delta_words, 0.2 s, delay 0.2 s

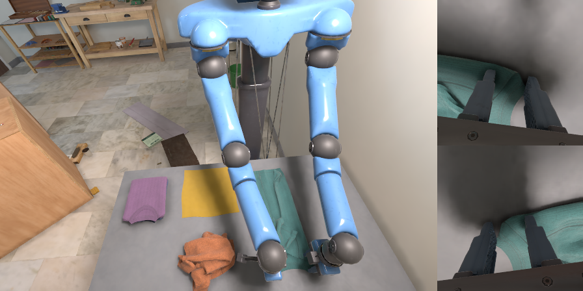R 128 822 169, 11 99 9, -6 -9 99, 38. L 273 823 181, -13 99 7, 6 8 -99, 38. Base. Camera 1643, -5 73 68, 100 6 0

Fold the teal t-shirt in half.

R down 3 near 1 L down 7 near 1 tipaway 0 B500500500
